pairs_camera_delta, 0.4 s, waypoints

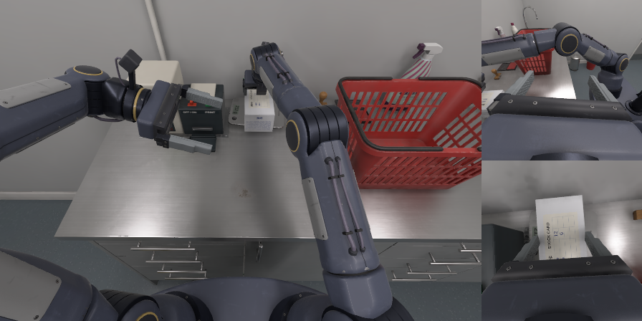R 69 -253 852, 1 11 99, 100 1 -1, 92. L -58 -71 449, 96 24 15, -12 83 -55, 110. Camera 1542, 0 -62 -78

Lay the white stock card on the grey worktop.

R: position x=+0 y=+0 z=+3 rotation rx=+0.3 ry=+0.0 rz=+0.0 grip=+1 | L: position x=+0 y=+0 z=+0 rotation rx=+0.1 ry=+0.0 rz=+0.0
